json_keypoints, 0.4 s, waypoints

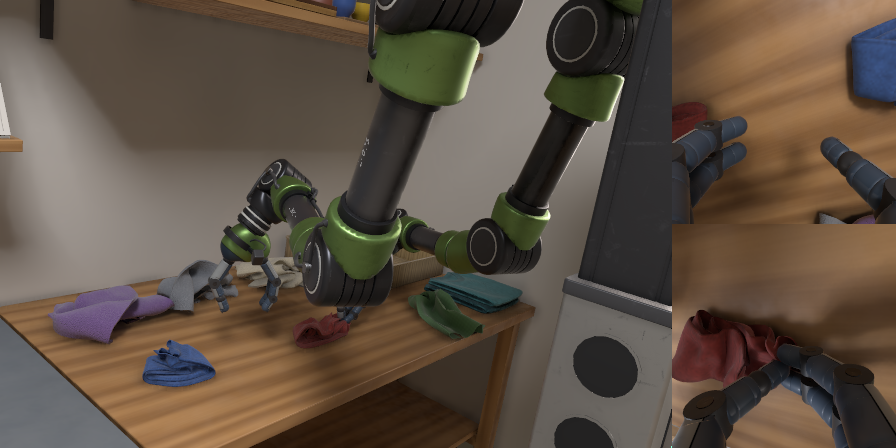R 504 -231 34, 0 37 -93, 0 -93 -37, 0, tips 0 -4 144, 12 3 147, -12 3 147. L 536 29 103, -4 -7 -100, 48 87 -8, 59, tips 0 38 145, 12 -37 147, -12 -37 147. Base. Camera -266 745 533, 63 -74 -23, -74 -66 13
{"right": {"points": [504.2, -275.8, 144.8, 504.4, -221.6, 37.3, 504.3, -240.1, 29.8], "thumb": [0.0, -4.3, 143.7], "index": [11.5, 3.3, 146.8], "middle": [-11.5, 3.4, 147.4]}, "left": {"points": [540.4, 38.4, 222.2, 554.7, 63.8, 99.3, 516.9, -4.8, 105.9], "thumb": [0.0, 38.2, 145.2], "index": [11.5, -37.4, 146.8], "middle": [-11.5, -37.5, 146.6]}, "base": [0.0, 0.0, 0.000]}

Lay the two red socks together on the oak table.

{"right": {"points": [507.0, -186.0, 196.2, 506.7, -172.6, 76.5, 506.7, -192.7, 75.9], "thumb": [0.0, 18.8, 129.2], "index": [11.5, -17.6, 134.9], "middle": [-11.5, -19.1, 134.8]}, "left": {"points": [540.3, 38.4, 222.2, 554.8, 64.1, 99.3, 516.6, -5.2, 105.9], "thumb": [0.0, 39.3, 145.2], "index": [11.5, -37.8, 146.9], "middle": [-11.5, -37.9, 146.7]}}
